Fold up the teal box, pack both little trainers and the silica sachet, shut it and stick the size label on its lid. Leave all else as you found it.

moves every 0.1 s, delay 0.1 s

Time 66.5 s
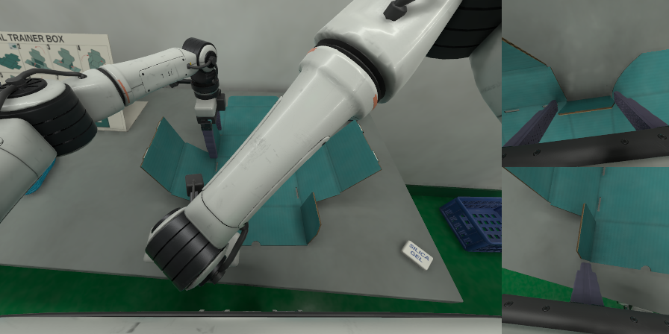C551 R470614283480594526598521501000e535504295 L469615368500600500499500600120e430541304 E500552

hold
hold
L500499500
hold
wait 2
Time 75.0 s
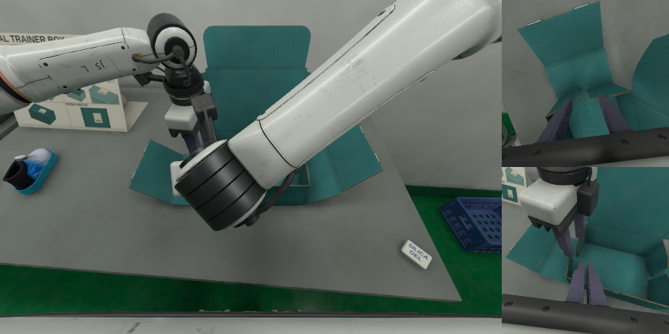C551 R485585318484576563599508514017e557494294 L469596335501600502514498599056e403533297 E500552

R559490521490506504500e577502482
R557490525492503503500e574507476
R557491527494500503500e566513471
R556490528495499503500e560515467
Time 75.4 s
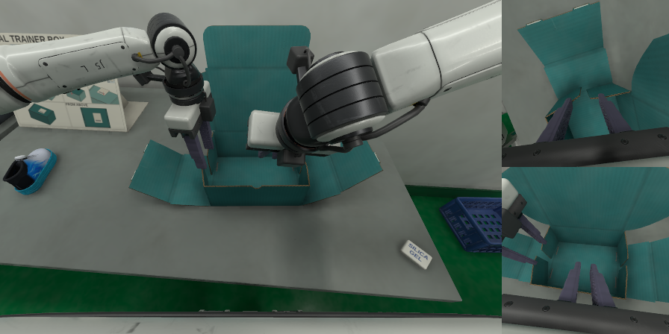C551 R511581326484584552599516503020e590496287 L469596335501600502514498599056e403532297 E500552

R556490528495499502500
R556490529495499502500
R556490529494499502500
R556490528494499502500
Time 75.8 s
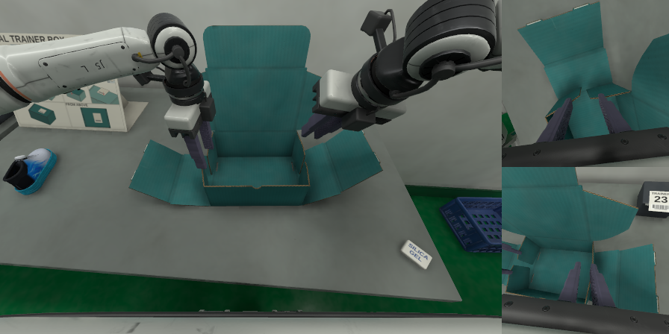C551 R535575338479587545598522503020e614504273 L469596335501600502514498599056e403532297 E500552

R555491527495499502500
R556494524496499503520e515514484
R557503517497499506500e517518480
R557511510499500509540e519523476
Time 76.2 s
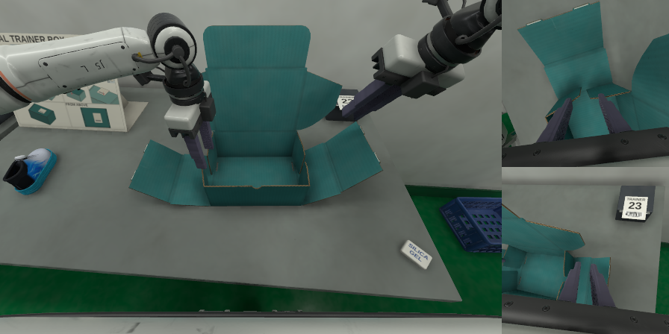C551 R560571349474589538596527502020e623512265 L469596335501600502514498599056e403532297 E500552

R555519505500500510540
R549526504500500509540
R532540503501501505534
R513553503503501502520
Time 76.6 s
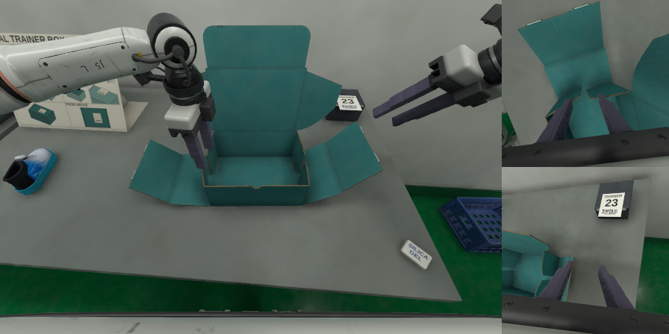C551 R583578351461584537591541502064e631522255 L469596335501600502514498599056e403532297 E500552

R489555502503501500500
R474548501502502499500
R478528501
R492510501501500500500
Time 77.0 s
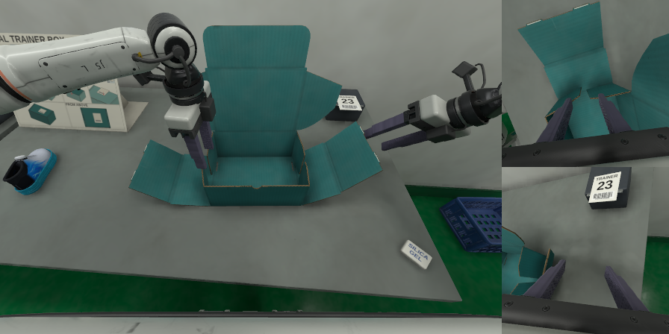C551 R581599351461582541591542502084e632528255 L469596335501600502514498599056e403532297 E500552

hold
hold
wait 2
R500502503
R500503504
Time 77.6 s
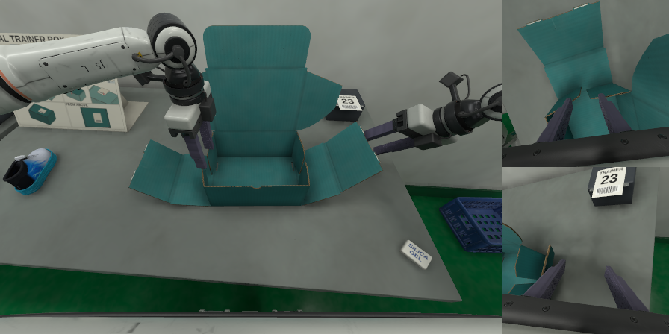C551 R579602351461582542591542503084e632529255 L469596335501600502514498599056e403532297 E500552

R500503504
hold
hold
R482492501502502500512e499494501
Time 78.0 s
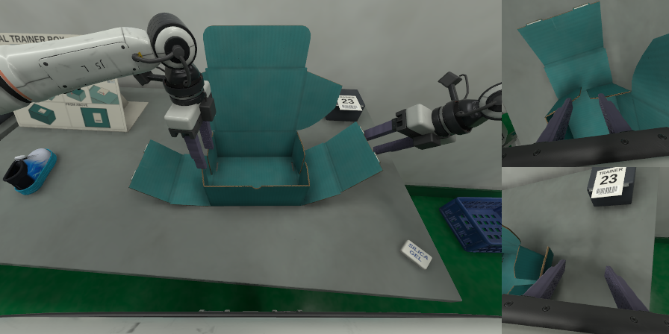C551 R579602352461582542591542502084e631529256 L469596335501600502514498599056e403532297 E500552

R465482501506503500523
R458478501508504500500
R459480500508504500526e498497504
R458483501507503501500
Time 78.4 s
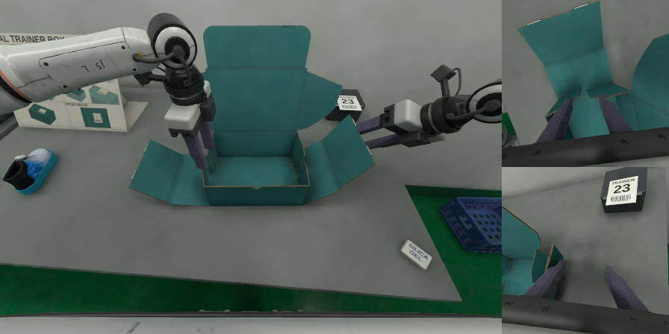C551 R565594351463578551591542502103e631526257 L469596335501600502514498599056e403533297 E500552

R456487501504502501500
R454493501
R454498501500501500490
R454504501e479492533
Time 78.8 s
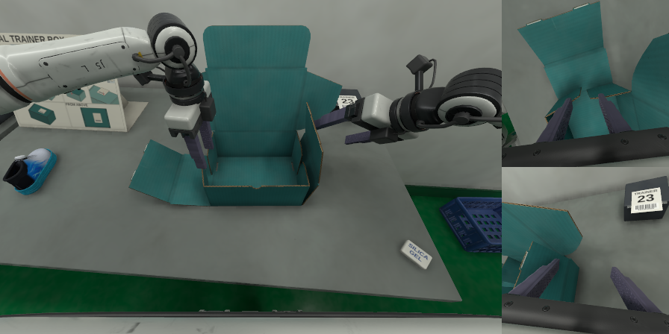C551 R548589351464574556591542502110e627523264 L469596335501600502514498599056e403532297 E500552

R454507502500500501482e476493533
R456511501e476498531
R462514501499499500488e475503529
R476518501e482505520
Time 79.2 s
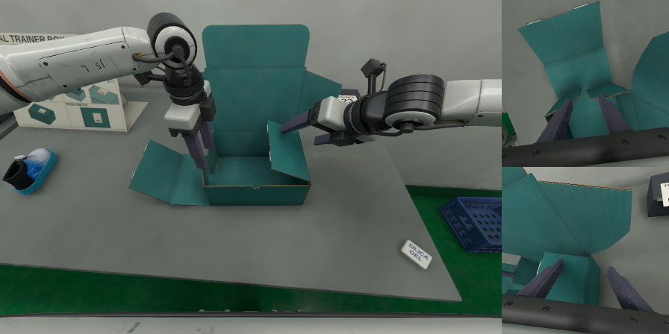C551 R529591350464574557591542502092e617521278 L469596335501600502514498599056e403532297 E500552

R491521502500500498495
R500521502500500493500
R501519502500500488485
R503516502500500485500
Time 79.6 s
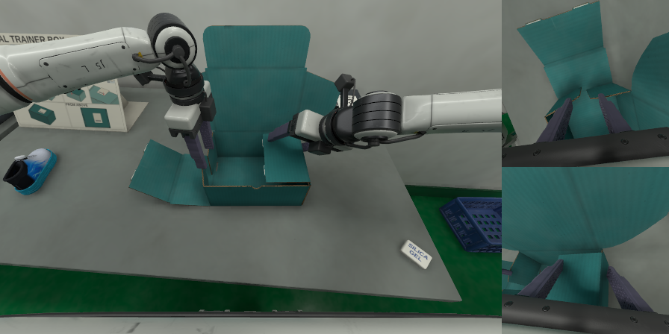C551 R523598350468576557593538502094e610523285 L469596335501600502514498599056e403533297 E500552

R503515501500500485482
R503516501499500486500
R502516501499499487490e477496514 L498513502
R505514502499499488488e480495511
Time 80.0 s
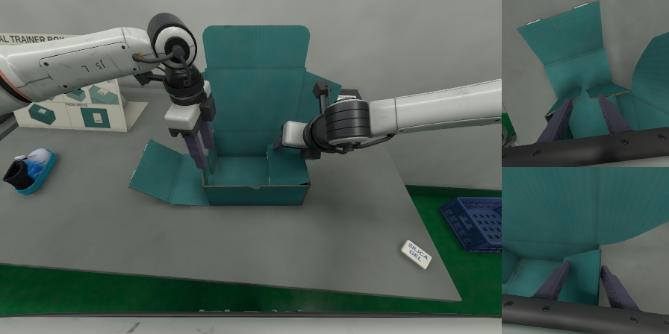C551 R526604351489581558599513501058e598520294 L469596335501600502514498599056e403532297 E500552

R504513501499499489483
R506513502499500493500
R504513501499500499490
R508512501499500501483
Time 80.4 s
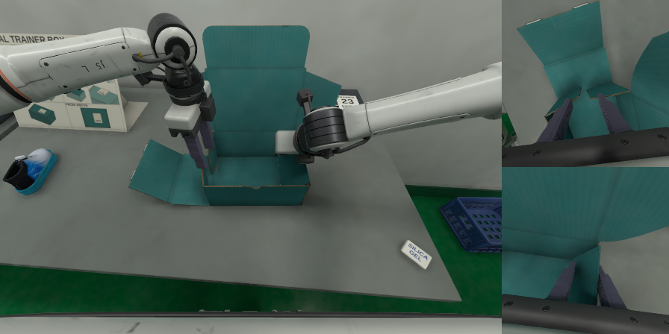C551 R527608351499582558600499502041e593520296 L469596335501600502514498599056e403533297 E500552

R508512500
R505510500
hold
hold
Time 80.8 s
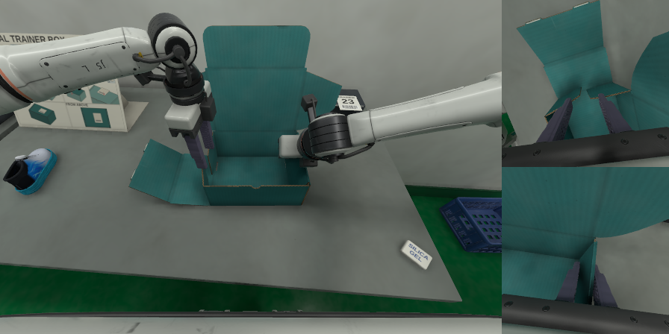C551 R530611351498581558600501502024e596522295 L469596335501600502514498599056e404533297 E500552

hold
hold
hold
hold
